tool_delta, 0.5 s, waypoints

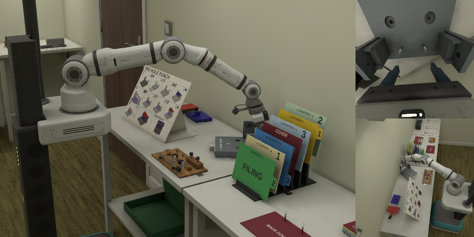R 370 783 1918, 27 96 -1, 7 0 100, 84. Base. Camera 850, 0 34 94, 100 0 0

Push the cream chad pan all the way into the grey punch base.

R507499522500501500500 B500500500
